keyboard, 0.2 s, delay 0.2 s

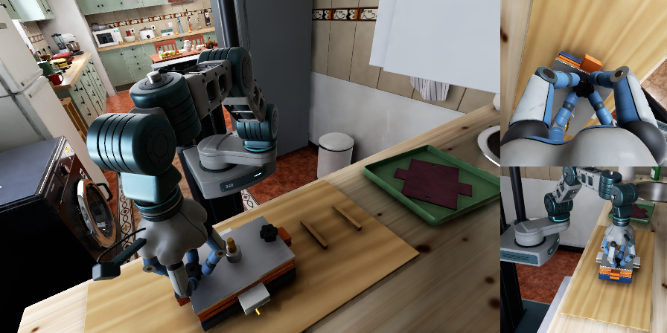R -148 382 240, 0 100 0, -16 0 99, 26, tips 0 -22 156, 24 0 157, 0 23 157, -24 0 157. Base. Camera 484, -7 58 82, 99 11 0

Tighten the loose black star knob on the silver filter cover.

> q13 z7 thumb 0 -7 1 index 9 0 2 middle 0 9 2 ring -9 0 2
